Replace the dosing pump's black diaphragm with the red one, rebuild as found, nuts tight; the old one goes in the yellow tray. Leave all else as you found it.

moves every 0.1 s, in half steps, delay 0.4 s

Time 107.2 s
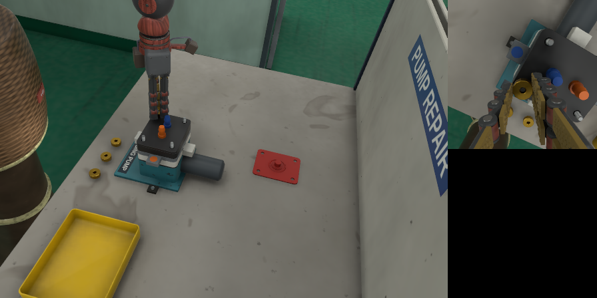C545 R471647428500600500540500408025e415489435

R496496499501382498500
R496496499500384500500
R496496499500384500500
R496496499500384500500
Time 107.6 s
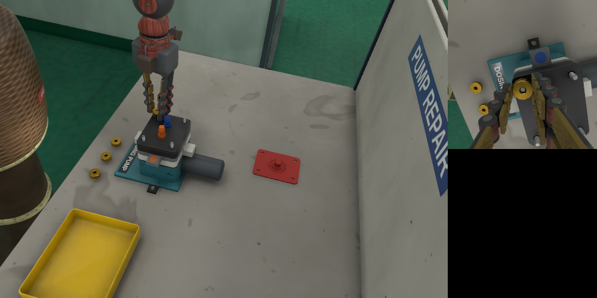C545 R471647428500600500595500468025e415489435

R496496500500384500500
R494496500500384500500
R494496500500384500500
R494496500500384500500
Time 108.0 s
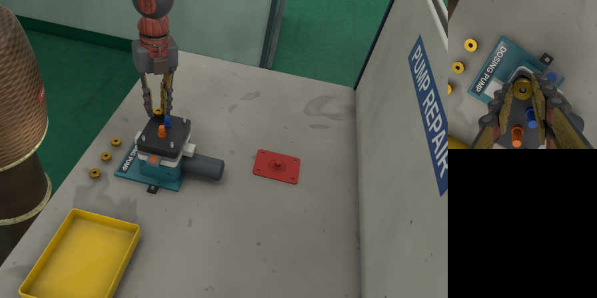C545 R471647427500600500587500549025e414489435

R494496500500384500500
R494496498499386502500
R494496498499386502500
R494496498499384502500
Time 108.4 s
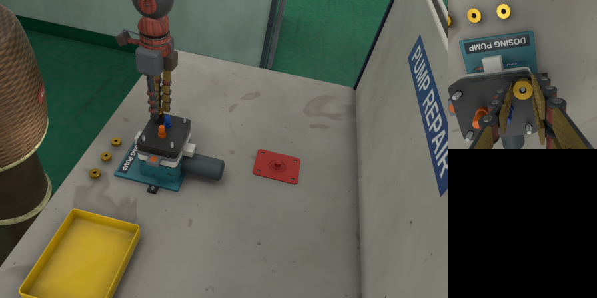C545 R472647427501600500512500599025e414489435

R493496497500384500500
R493496497500384500500
R493496497498384499500
R494496498498384499500
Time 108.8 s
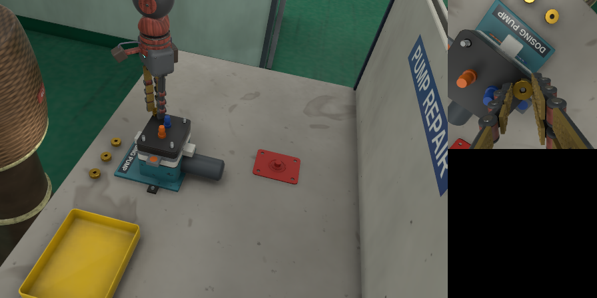C545 R472646428500600500443500582025e414489435

R494496498498384499500
R494496498500384500500
R495496496500384500500
R495496496498384499500
